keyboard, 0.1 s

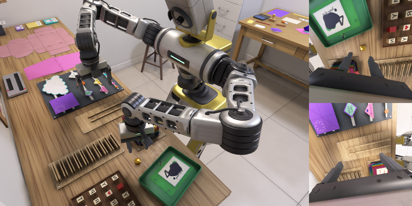R -246 540 682, 0 100 0, 81 0 59, 110. L -61 617 431, 0 100 1, -97 0 -25, 48. Base. Camera 697, 0 68 73, 100 0 0

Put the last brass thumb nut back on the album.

L> a1 f10 s3 q11
